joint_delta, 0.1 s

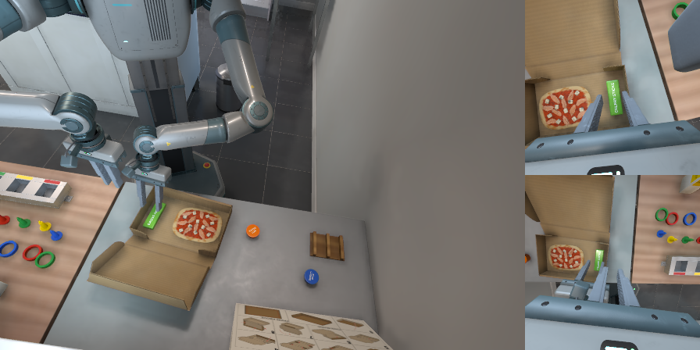R joints 86 42 -97 120 -97 84 113, 512 -181 1052, 0 0 -100, -56 -83 0, 22. L joints 59 9 -92 101 43 -80 60, 520 -107 892, 25 -17 -95, -55 -83 0, 46. Torso joints 867. Base. Camera 1060 -5 1757, -52 29 -80, 34 93 12

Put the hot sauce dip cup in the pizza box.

L499503503500502499503500 B500500500
